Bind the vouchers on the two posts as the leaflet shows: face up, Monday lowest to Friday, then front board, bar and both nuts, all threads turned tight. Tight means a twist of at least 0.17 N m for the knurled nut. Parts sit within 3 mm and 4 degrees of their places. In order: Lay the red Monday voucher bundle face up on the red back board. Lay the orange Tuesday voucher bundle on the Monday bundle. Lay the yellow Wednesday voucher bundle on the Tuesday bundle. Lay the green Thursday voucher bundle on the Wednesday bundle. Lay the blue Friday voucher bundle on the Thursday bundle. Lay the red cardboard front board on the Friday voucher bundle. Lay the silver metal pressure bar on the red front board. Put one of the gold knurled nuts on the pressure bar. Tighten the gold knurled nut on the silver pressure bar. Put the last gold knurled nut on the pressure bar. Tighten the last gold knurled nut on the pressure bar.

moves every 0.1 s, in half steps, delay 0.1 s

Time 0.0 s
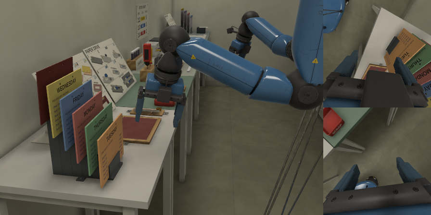C520 R584587632478594527570496571094e626552544 L496587458481596518402481494094e582555429

hold
B502499504
B507498515
B513496529
B519493543
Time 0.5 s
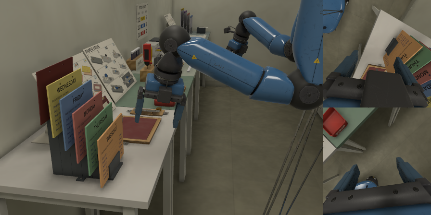C520 R578587632477594526568497573094e623552545 L496587455480596518402481491094e582555429

B524492554
B529491563
B532491569
B533490572
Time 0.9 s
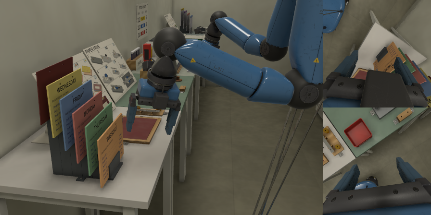C520 R541587630473594521554497584094e603552551 L491587441477596514405481474094e581555430

B532490571
B530491568
B527492561
B523493552
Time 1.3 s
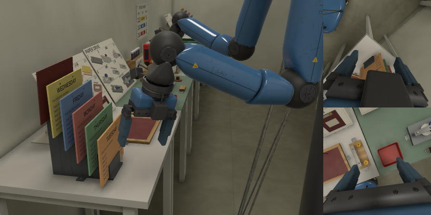C520 R498587618469594515535496593094e575552555 L489587423475596509413482455094e579555431

B517494539
B511496526
B505498512
hold
